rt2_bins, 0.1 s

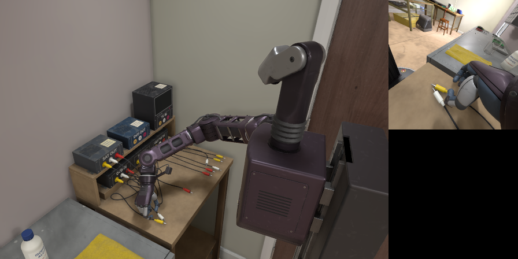R 429 -75 833, -34 1 -94, 2 100 0, 10, tips 14 24 90, 14 56 92, 5 37 62, -8 34 56, -18 33 50. Base. Camera 56 538 1619, 30 -80 -51, -93 -37 3

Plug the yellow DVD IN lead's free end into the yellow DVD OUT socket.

0 119 128 124 128 128 129 222 128 128 128 128 128 128 128 128 128 128 128 128 128 128 128 128 128 128
